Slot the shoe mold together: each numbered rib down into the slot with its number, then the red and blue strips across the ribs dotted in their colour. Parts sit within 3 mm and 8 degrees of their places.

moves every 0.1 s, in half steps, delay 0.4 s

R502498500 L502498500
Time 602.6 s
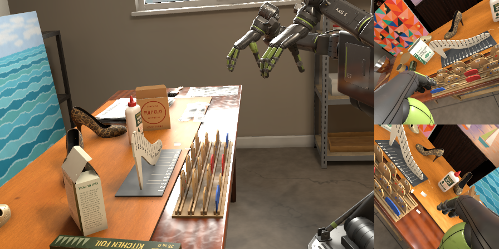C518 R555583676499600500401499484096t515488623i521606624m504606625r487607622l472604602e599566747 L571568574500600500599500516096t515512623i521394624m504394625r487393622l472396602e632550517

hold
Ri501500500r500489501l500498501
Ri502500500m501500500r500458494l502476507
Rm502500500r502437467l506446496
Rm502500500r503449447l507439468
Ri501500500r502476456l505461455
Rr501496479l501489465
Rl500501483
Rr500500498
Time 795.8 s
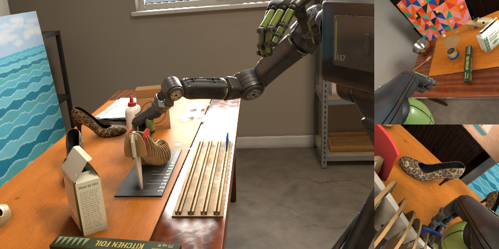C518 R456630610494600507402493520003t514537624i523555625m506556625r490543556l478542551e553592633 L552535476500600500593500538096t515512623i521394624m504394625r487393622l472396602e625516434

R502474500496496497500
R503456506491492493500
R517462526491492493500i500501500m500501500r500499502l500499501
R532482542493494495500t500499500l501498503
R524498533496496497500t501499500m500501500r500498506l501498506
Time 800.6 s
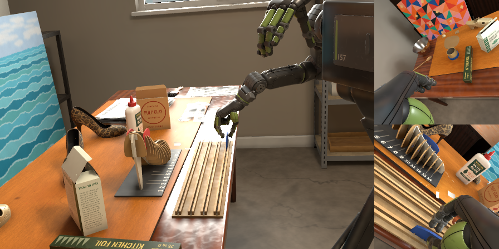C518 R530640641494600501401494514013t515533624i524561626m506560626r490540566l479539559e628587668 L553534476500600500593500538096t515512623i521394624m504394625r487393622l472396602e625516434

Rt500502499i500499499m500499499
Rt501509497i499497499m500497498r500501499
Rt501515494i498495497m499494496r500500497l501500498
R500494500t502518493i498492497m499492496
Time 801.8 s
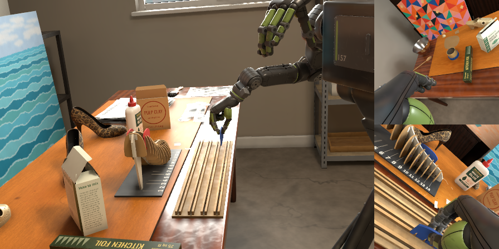C518 R522633637493600501401493514000t515539624i524553625m506553625r491540561l479539555e621589669 L553534476500600500593500538096t515512623i521394624m504394625r487393622l472396602e625516434

R394456445
R396456447
R405460450499500504500i498492497r500501499l500501499
R418466456
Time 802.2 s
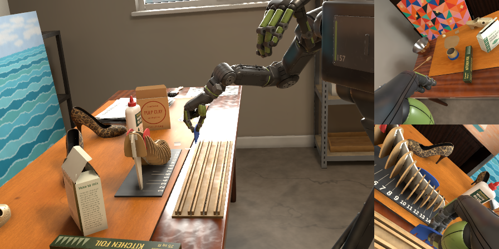C518 R498625625494600502401494514000t515539624i524553625m506553625r491540558l479539553e592592665 L552534476500600499593500538096t515512623i521394624m504394625r487393622l472396602e625516434

R441486467
R465502480r500502499
R487506492
hold
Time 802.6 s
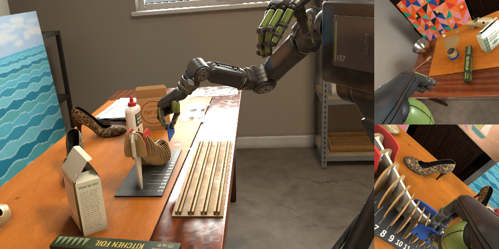C518 R477617615493600501401493514000t515539624i524553625m506553625r490541557l478541552e568592653 L552535476500600500593500538096t515512623i521394624m504394625r487393622l472396602e625516434

hold
hold
R502504498501498504500
R501510496501498506500
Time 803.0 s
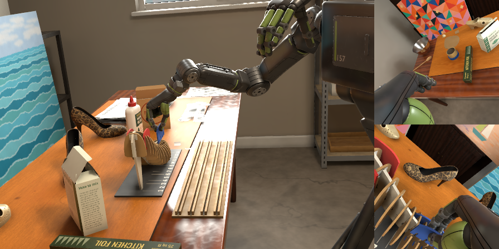C518 R470617611493600501401493514000t515539624i524553625m506553625r490543556l478541551e561592646 L552534476500600500593500538096t515512623i521394624m504394625r487393622l472396602e625516434

R504516498501500506500
R502520500
R502522502
R502522500
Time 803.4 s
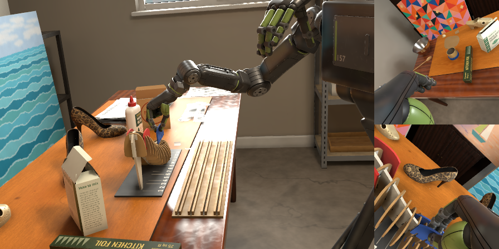C518 R470618611491600501401491513000t515539624i524553625m506553625r490543556l478541551e561592646 L552534476500600500593500538096t515512623i521394624m504394625r487393622l472396602e625516434

R504524499
R502522500
R502514502
hold
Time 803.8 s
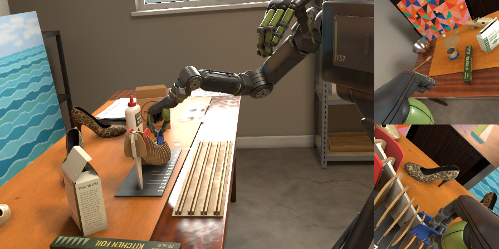C518 R470622611489599502402489513000t515539624i524553625m506553625r490543556l478541551e564594646 L553534476500600500593500538096t515512623i521394624m504394625r487393622l472396602e625516434

hold
hold
R502498500502500500500
R502500500
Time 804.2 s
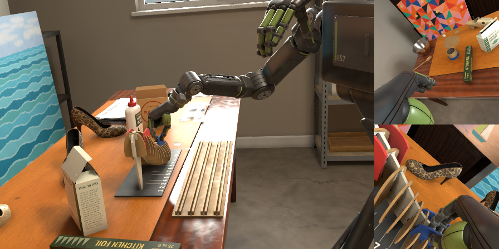C518 R470626611489599502402489513000t515539624i524553625m506553625r490543556l478541551e565596645 L552534476500600500593500538096t515512623i521394624m504394625r487393622l472396602e625516434

R502504500502502500500
R502508500
R502508500t501515494i498491496m500491495
R502508500
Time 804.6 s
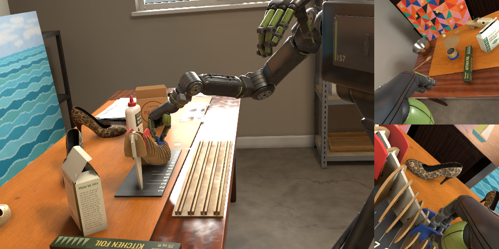C518 R470626611489599502402489513000t515539624i524553625m506553625r490543556l478541551e565596645 L552534476500600500593500538096t515512623i521394624m504394625r487393622l472396602e625516434

R502506500
hold
hold
hold
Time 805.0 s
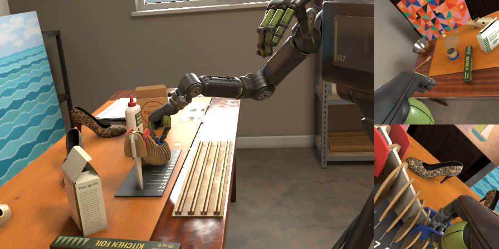C518 R470628611489599503402489514000t515539624i524553625m507553625r490543556l478541551e565596644 L553534476500600500593500537096t515512623i521394624m504394625r487393622l472396602e625516434

Rt501508497i499496498m499496498
Rt500499500i500499500m500499500
Rt500498500i500502500m500502500
Rt500496500i500504500m500504500
Rt500496500i500505500m500505500
